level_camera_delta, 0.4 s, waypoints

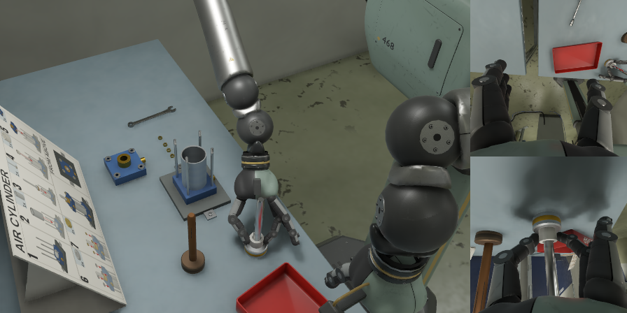R 81 956 687, 5 77 -64, 100 -5 2, 24, tips 0 -23 144, 23 84 143, 0 19 146, -23 78 145. L 193 656 336, 0 100 0, -47 0 88, 126, tips 0 76 145, 23 -74 147, 0 -74 147, -23 -74 147. Base. Camera 996, 3 72 69, 100 -4 0

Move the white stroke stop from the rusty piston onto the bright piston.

R500501500500501500502t500499500i500501500m500501500r500500500 L500500499500500500500 B500500500
